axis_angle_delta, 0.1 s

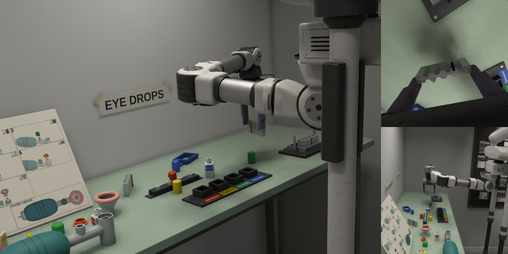R 695 -282 127, -2 0 -100, -96 29 1, 89. Base. Camera -300 870 485, 73 -64 -23, -67 -74 -8

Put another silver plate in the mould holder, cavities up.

position: -1.5 -4.3 0.0; rotation: 0.00 0.00 -1.00 20.6; gripper: 7.8
base: 0.0 0.0 0.0
